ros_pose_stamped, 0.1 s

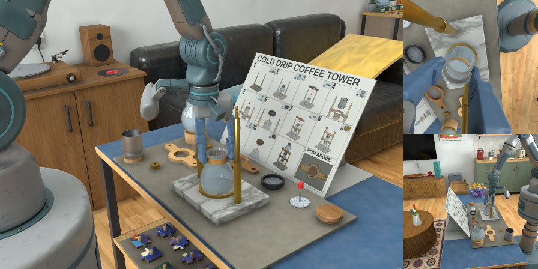R 475 109 119, -1 1 -100, -91 42 1, 50. Base. Camera 44 -644 542, 45 80 -39, 86 -50 -4
pose: {position: {x: 0.4750, y: 0.1088, z: 0.1194}, orientation: {x: 0.538, y: -0.843, z: -0.007, w: 0.002}}
gripper: {position: 0.0503}
base: {forward: 0.0000, left: 0.0000, turn_left: 0.000}

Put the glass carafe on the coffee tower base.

pose: {position: {x: 0.4748, y: 0.1085, z: 0.1152}, orientation: {x: 0.538, y: -0.843, z: -0.006, w: 0.002}}
gripper: {position: 0.0430}
base: {forward: 0.0001, left: 0.0002, turn_left: 0.000}
